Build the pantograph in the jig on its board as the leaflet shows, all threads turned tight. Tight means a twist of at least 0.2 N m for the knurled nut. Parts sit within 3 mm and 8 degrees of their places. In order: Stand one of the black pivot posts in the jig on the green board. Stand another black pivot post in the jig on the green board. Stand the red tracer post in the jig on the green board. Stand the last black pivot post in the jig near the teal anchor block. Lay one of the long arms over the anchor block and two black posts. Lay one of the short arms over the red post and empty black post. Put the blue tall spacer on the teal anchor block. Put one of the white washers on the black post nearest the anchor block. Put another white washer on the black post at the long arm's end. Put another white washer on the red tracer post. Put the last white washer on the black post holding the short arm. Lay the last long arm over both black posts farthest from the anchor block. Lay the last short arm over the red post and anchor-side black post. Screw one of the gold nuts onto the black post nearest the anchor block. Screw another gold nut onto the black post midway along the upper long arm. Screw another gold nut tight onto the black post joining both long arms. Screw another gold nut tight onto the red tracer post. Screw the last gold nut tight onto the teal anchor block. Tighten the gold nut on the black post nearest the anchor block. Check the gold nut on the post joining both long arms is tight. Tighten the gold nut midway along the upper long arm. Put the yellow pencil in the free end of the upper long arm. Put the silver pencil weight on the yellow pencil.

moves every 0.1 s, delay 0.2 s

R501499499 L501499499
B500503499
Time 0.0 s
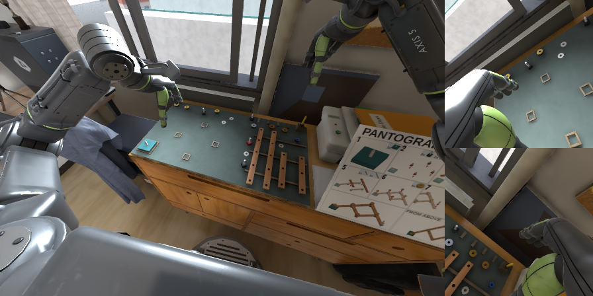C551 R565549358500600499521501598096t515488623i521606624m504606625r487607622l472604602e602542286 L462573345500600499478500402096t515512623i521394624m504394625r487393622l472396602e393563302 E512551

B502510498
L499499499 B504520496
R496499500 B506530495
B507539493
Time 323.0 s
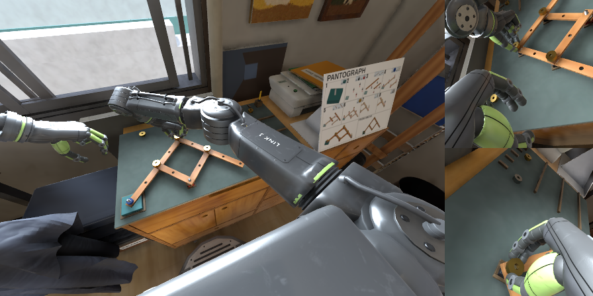C551 R455611356500600501593500537018t514530624i524562625m507564625r489543556l478542551e502558316 L403592317501600500424500435036t514478624i523427626m506428625r490460566l479461560e371549230 E479551

R502498499500498500500t499500500i501500500m500500501
R502498499499497500500t499498500i500502500m500503501
R502498499498494500500t499496499i500504500m500504500e504496503
R502499499499480500500t500495499i499508500m500507499r500499502l500499501
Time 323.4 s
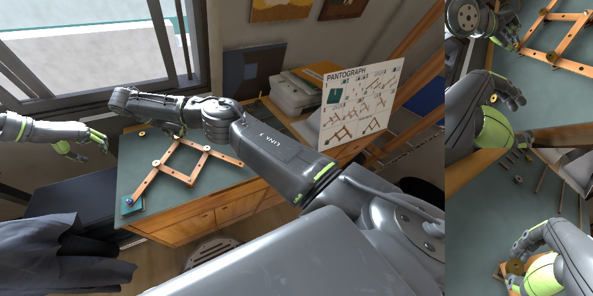C551 R455611356500600502592499538019t515529625i524562625m506564625r489543556l478542551e502558317 L403592317501600500424500435036t514478624i523427626m506428625r490460566l479461560e370549230 E479551

R502499498500464500500t500495500m500505499r501497503l501498505
R502499498499454500500t500498501r500499505l500499503e539493523
R501499499499450500500r500499503l501499506
R500499499500448500500t501501500r500500502l500499504e543489519
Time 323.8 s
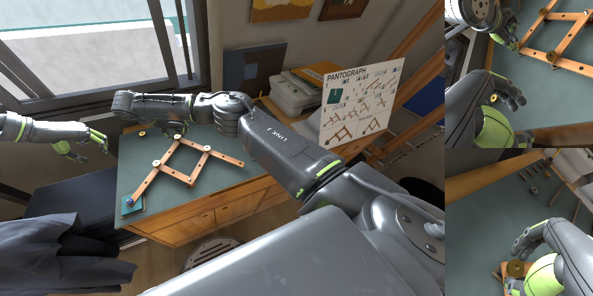C551 R456610356500600501577499564031t514524624i524569625m506570625r490542558l478541552e511556322 L404592317501600500424500435036t514478624i523427626m506428625r490460566l479461560e371549230 E479551

R501501498500449500500r500501504
R501498498500448499500r500501504l501499502
R500496499500448500500l501500501e543494510
R501499499499448500500r500500502l501500501e541496507
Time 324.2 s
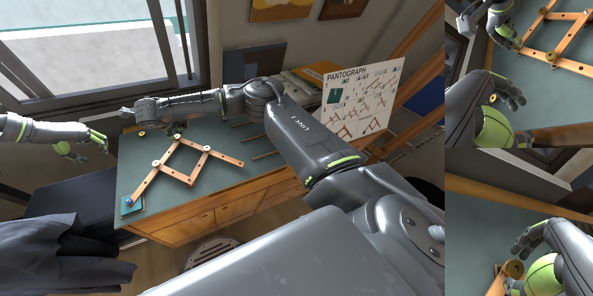C551 R455611355500600500510500599032t515524624i524570625m506571625r490541562l478539558e529552331 L403592317501600500424500435036t514478624i523427626m506428625r490460566l479461560e370549230 E479551

R501500499499449500500r500499501
R501499499500453500500
R501499499500458501500r500499501
R501499499499462501500e510498501
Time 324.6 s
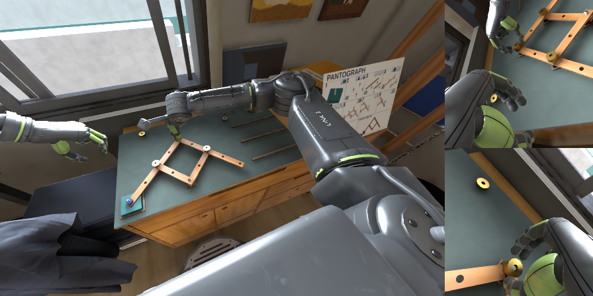C551 R455611355501600500437501578032t515524624i524570625m506571625r490541565l479539559e546551334 L403591317501600500424500435036t514478624i523427626m506428625r490460566l479461560e370549230 E479551

R501499500500464500500
R500498501500464500500
R501499499500463500500
R501498499500462500500e484529497
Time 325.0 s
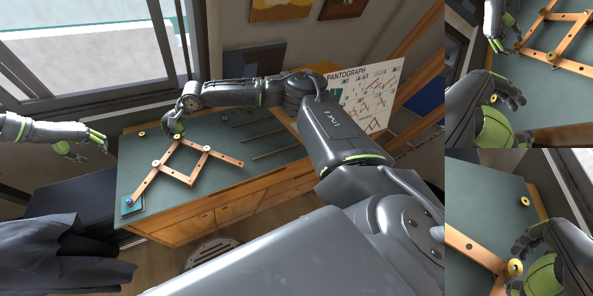C551 R455610355501600500404500529032t515524624i524570625m506571625r490540566l479539559e552551334 L403592317501600500424500435036t514478624i523427626m506428625r490460566l479461560e370549230 E479551

R502499499500460500500
R502501499500457500500
R501498499500464501500
R501499498500482500500
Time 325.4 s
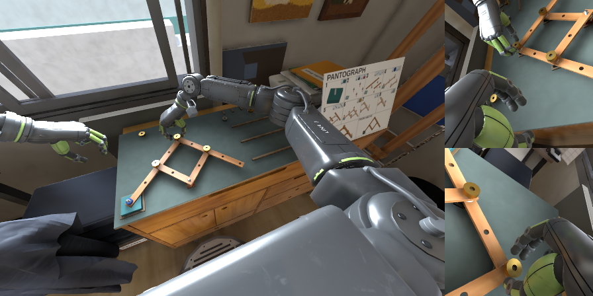C551 R455610355501600500404501473032t515524624i524570625m506571625r490540566l479539559e545561333 L403591317501600500424500435036t514478624i523427626m506428625r490460566l479461560e370549230 E479551

R502499499501495500500
hold
hold
hold
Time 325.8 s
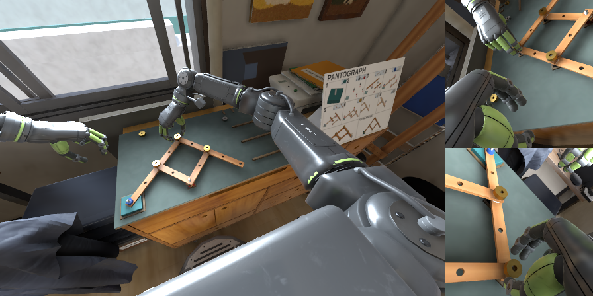C551 R455610355500600500418500443032t515524624i524570625m506571625r490540566l479539559e536562331 L403591317501600500424500435036t514478624i523427626m506428625r490460566l479461560e370549230 E479551

Rt500504500i500495500m500496500
R501500499500501499500
Rt500504500i500495500m500496500
R501500500500501500500t500504500i500495500m500495500
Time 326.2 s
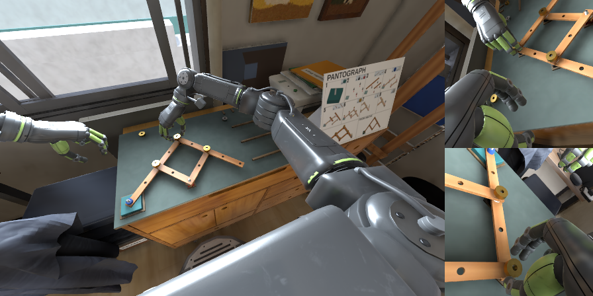C551 R455610355500600500417500444029t515525624i524568625m506569625r490540566l479539559e536562331 L403591317501600500424500435036t514478624i523427626m506428625r490460566l479461560e370549230 E479551

R501499500500502501500t500499500i500495500
R501499499i500495500m500495500
R501499499500501500500i499500500m500495500
R501499499500502500500i500501500m500495500
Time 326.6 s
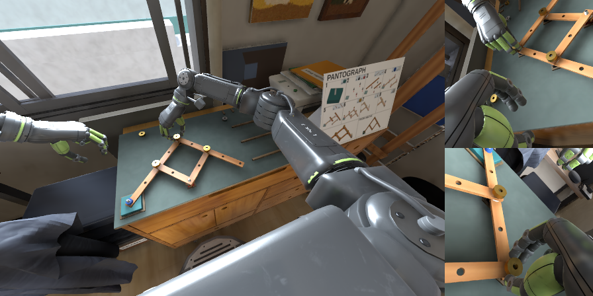C551 R455610355500600500416500446022t515526625i524563626m506564625r490540566l479539559e536562331 L403591317501600500424500435036t514478624i523427626m506428625r490460566l479461560e370549230 E479551

R502499499500508500500t500504499i500497499m500499499
R502499500500514500500t501513497i499492498m500497498r500500498l500500499
R502499500500522500500t502520495i498489497m499493497r500500497l500500497
R501499500501529500500t502518495i498491497l501500497
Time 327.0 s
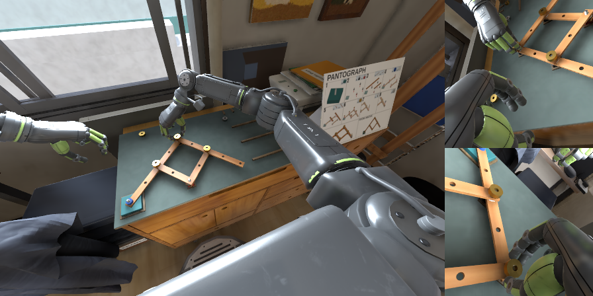C551 R455611355500600500412500453022t515525624i524562625m507562625r490540566l479539559e538562332 L403591317501600500424500435036t514478624i523427626m506428625r490460566l479461560e370549230 E479551

R501499500501533500500t502514497i499493498m499493497r500500497e523490503
R501499500500533501500r500500497l501501498
R501499500500533501500l500500498
R501499499500533501500r500500497l500500498
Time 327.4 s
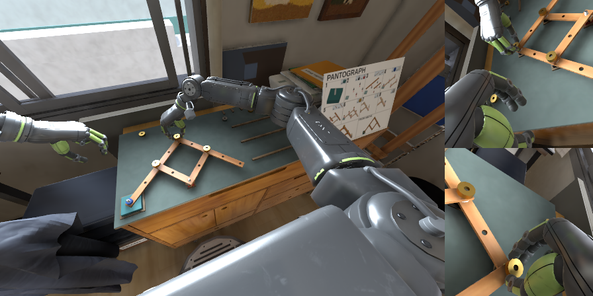C551 R455611355501600501400501494019t514527624i524560625m506562625r490540562l479539556e548561333 L403591317501600500424500435036t514478624i523427626m506428625r490460566l479461560e370549230 E479551

R501499500500533500500l500500498
R501499500499533500500r500501497l500501498
R501499500500534501500
R501499500500534501500e489496500
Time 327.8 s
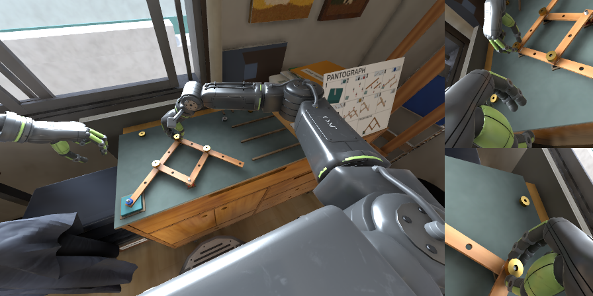C551 R455611355501600500409501542019t514527624i524560625m506562625r490540559l479540554e552556333 L403592317501600500424500435036t514478624i523427626m506428625r490460566l479461560e370549230 E479551

R501499500500533500500r500501498l500501498
R501499500500533500500
R501499500500533500500e475500498
R501499500500533500500t503516496i498493498m500493497r499501499
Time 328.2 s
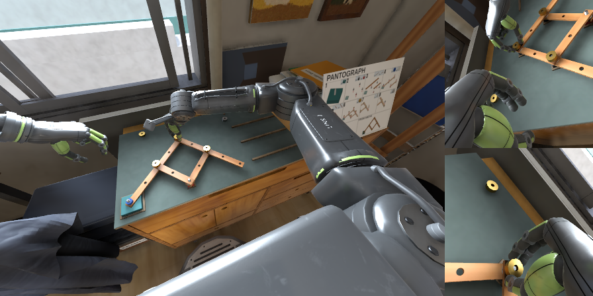C551 R455611355501600500440500580019t514527624i524560625m506561625r490541557l478541552e548554334 L403592317501600500424500435036t514478624i523427626m506428625r490460566l479461560e370549230 E479551

R501499499500533500500t503514496m500494497l500501500
R501499499500533501500e472499495
R501499500500533500500t503516496i499492497m500493497r500501500 Le500501500
R501499500500532500500t504517495i499491497m500492497
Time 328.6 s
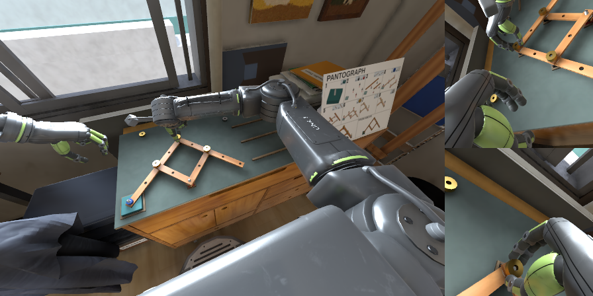C551 R455611355500600499486501599019t514527624i523560626m506562625r490542556l478542551e537555332 L403592317501600500424500435036t514478624i523427626m506428625r490460566l479461560e370549230 E479551

R501499499500532500500t504520494i499490496m500491496
R502500499500533500500t504518495i499492497m500492497
R501499499500533500500t504519494i498491497m499491496
R501499499501532500500
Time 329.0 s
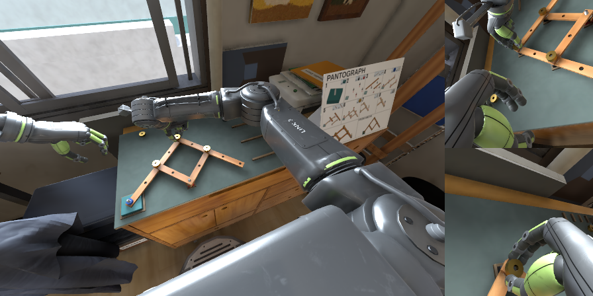C551 R455611355500600500534500594018t514527624i524560625m506562625r490543556l478542551e525555329 L403592317501600500424500435036t514478624i523427626m506428625r490460566l479461560e370549230 E479551

R501499499501532500500t504517495i498492497
R501499499500532500500t504519494i498490496e470501482
R501499499500532500500t503513497i499493498m500493498e469495480
R501499499500530500500t503514496i499492497m500492497
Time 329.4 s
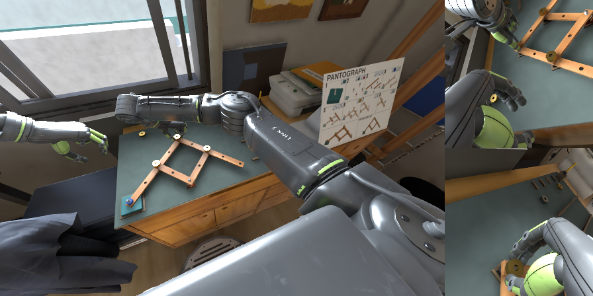C551 R455611355500600500575500566018t515528624i523560625m506562625r490543556l478542551e512558323 L403592317501600500424500435036t514478624i523427626m506428625r490460566l479461560e370549230 E479551

R501498499500519501500t503516495i499491497
Rt503518495i498489497m500490496
hold
R501499500500500500500
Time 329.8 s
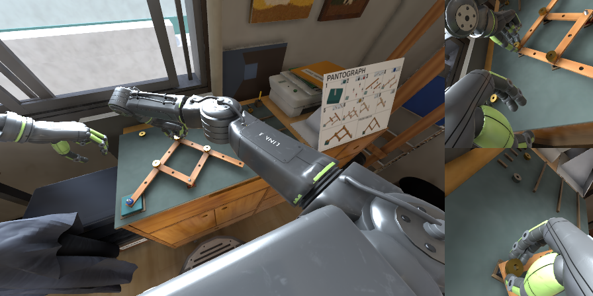C551 R456611355500600500593500536018t515528624i524561625m506562625r490543556l478542551e502557316 L403592317501600500424500435036t514478624i523427626m506428625r490460566l479461560e371549230 E479551

Ri498489496
R501499499t503515496i499491497m500492497
Rt503517495i499490496m500491496
Rt503518495m500490496
